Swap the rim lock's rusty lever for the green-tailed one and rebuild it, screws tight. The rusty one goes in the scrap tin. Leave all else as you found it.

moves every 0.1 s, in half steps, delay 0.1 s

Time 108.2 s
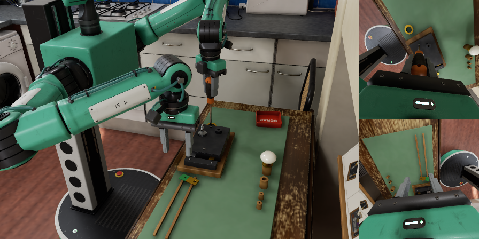C531 R496629419500600500405500532050e410593388 L523632509500600500555500417031e534566601

L498492503
R500500504 L500478504
R504504517500502500500 L499456509
R509514531500504500500 L498442518e488474516
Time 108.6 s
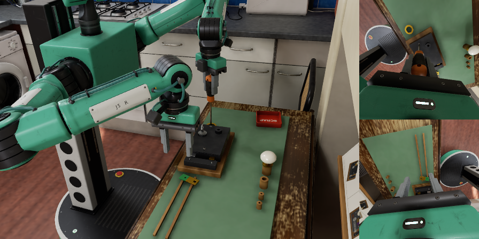C531 R496630420500600500405500532050e411593388 L523628509500600500555500417031e533564602

R519528557500506500500 L504448543e489478540
R526540578500508500469 L508462569e492490566
R532548591500510500500 L512480593e495504587
R533548594500510500500 L514490606e492512599
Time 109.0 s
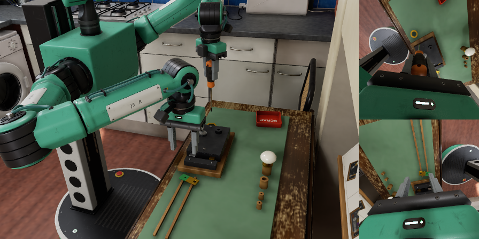C531 R501636432500600500407500537040e417592389 L524620519500600500555499417031e531561610

R532550596500510500500 L513494610e487516603
R533548594501510498500 L513494607e482520603
R533550594501510498500 L513494607e476522601
R531550593500512500500 L514494608
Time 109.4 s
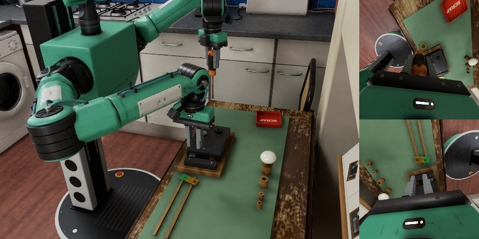C531 R509649455500600500411500545019e438593395 L528619545500600499555499417031e527565639

R530548590500510500500 L513492610
R530544583501510498500 L511494609
R521532563e556510531 L513494607
R512520541500504500500e539500525 L513494607
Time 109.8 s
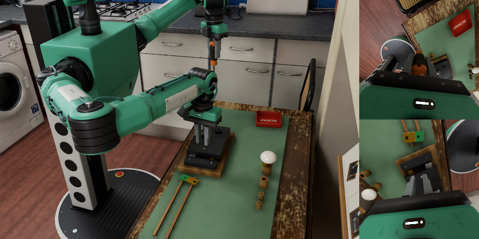C531 R515658471500600500414500551019e451595401 L531618565500600499555499417031e521571655

R504508519e519498512 L513492607
Re507502504 L514492606
L513492603
L511494595
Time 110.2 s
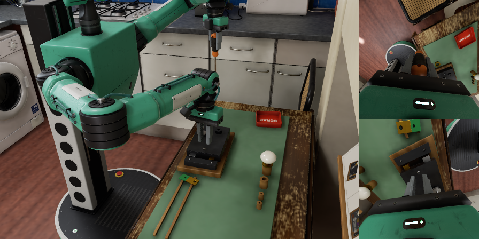C531 R516660475500600500414500552019e456595404 L535617591500600499555499417031e507584678

L507494571e463530540
L504496545e476514523
L502496520
hold
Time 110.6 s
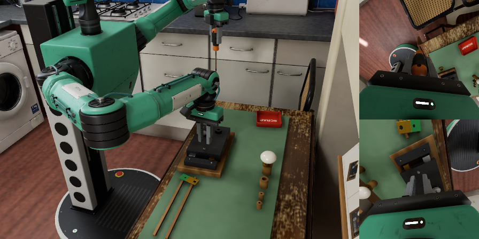C531 R516660475500600500414500552019e456595404 L536616602500600500555500417031e501588684

hold
hold
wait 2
R497498498 L497498498
R496500495 L496498495
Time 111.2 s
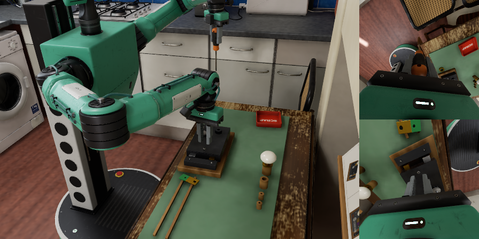C531 R516660474500600500414500552019e456595404 L536616602500600500555500417031e501588684

hold
hold
hold
R497504501
R497510501
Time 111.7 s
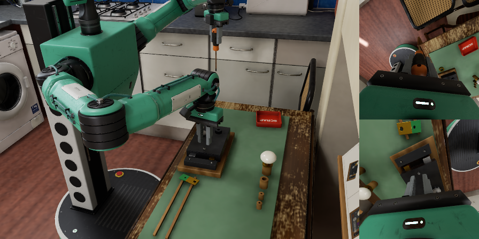C531 R516660474500600500414500552019e456595404 L536616601500600500555500417031e501588684

R498518499
R498524499503500499500
R497522501
R498514499
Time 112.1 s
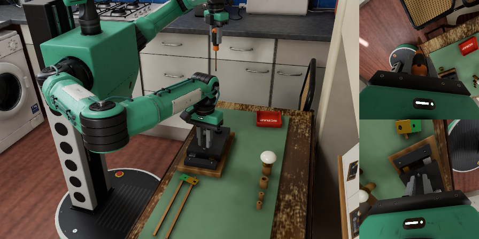C531 R516664474500600501414500552019e456598404 L536616602500600500555500417031e501588684

hold
hold
R497498501
hold
R497500501500500500481
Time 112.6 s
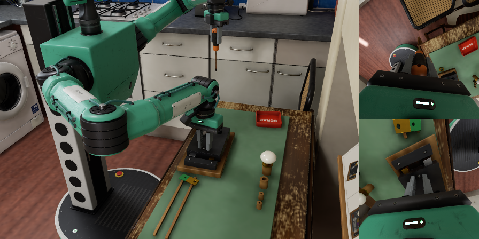C531 R516666474500600501414500552019e456599404 L536616602500600500555500417031e501588684

R498500499
hold
R498498499
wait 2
R497498501500492500500
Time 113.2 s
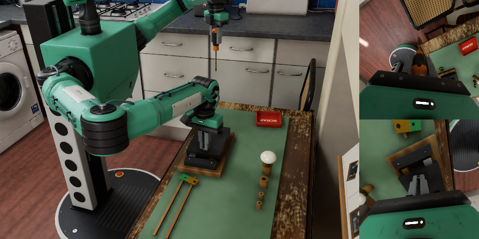C531 R516666474500600501414500552007e456599404 L536616602500600500555500417031e501588684

R497498501498476499500
R496496500498464499500
R496496500500460500500
R496494500500460500500
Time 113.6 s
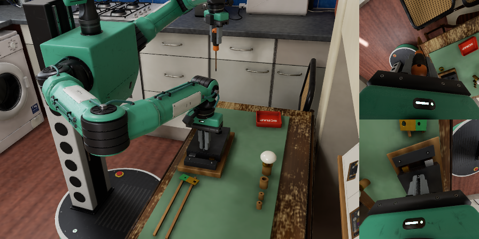C531 R516665474500600500408500538007e456599404 L536616602500600500555500417031e501588684

R498492499500462500500
R498490499500470500500
hold
hold
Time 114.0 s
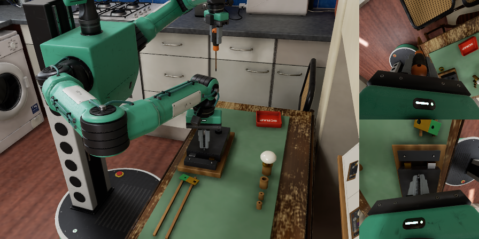C531 R516664474500600500401500512007e456599404 L536616602500600500555500417031e501588684

hold
R497490501
R499480497e501486503
R509472486
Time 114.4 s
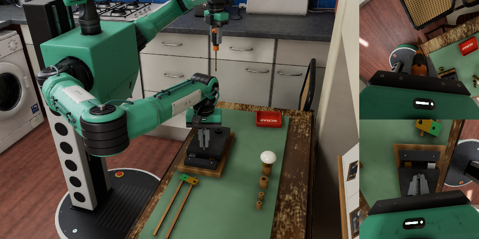C531 R516662474500600500401500511007e456598404 L536616601500600500555500417031e501588684

R521468471
R539476449
R554488433
R562496421e502502501
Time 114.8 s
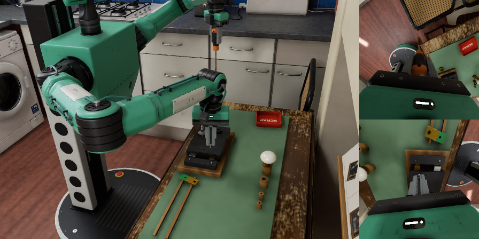C531 R522658466499600501401499511007e455596403 L536616602500600500555500417031e501588684

R565498420e503502502
R566498419e510502506
R566498419
R566498419
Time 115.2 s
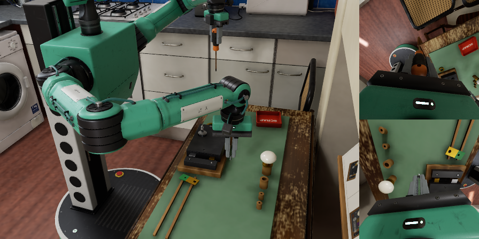C531 R538657447499600501401499511007e456597404 L536616601500600500555500417031e501588684

R565500420
R561506425
R553516434498498499500
R536536454e524514518
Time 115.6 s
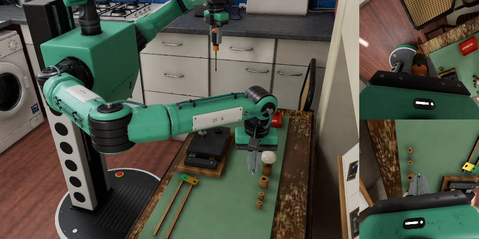C531 R550659432499600501401499511007e460599406 L536616601500600500555500417031e501588684

R520550475
R506546490
R499534497
R499514502
